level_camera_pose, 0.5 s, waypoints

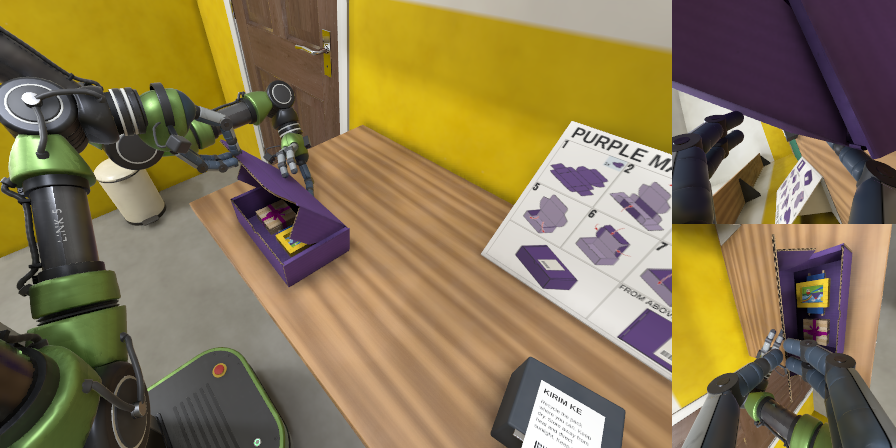R -194 296 467, 52 77 38, -62 64 -45, 1, tips 0 -10 146, 12 8 147, -12 8 147. L -98 452 580, 17 22 -96, 34 90 26, 88, tips 0 53 145, 12 -52 146, -12 -52 146. Base. Camera 1371, -2 71 70, 100 3 0
R452574367552577538438564455001t500500500i500500500m500500500 L476613395517522404534590526088t500500500i500500500m500500500 B500500500

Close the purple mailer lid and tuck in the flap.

R452576367552577538438564455000t500506497i500493497m500493498 L475613395517521404534590526088t500499501i500500501
